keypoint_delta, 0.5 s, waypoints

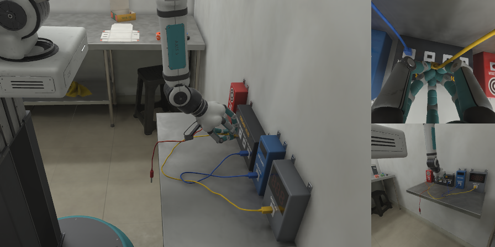R 180 612 883, 74 65 18, 29 -55 78, 6, tips 0 -19 145, 17 1 144, 5 4 144, -6 4 144, 0 -5 140. Camera 1511, 2 55 83, 100 -4 0

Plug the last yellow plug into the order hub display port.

R501503504503496490502503480t500508496i488497495m492491492r508492493l503507497
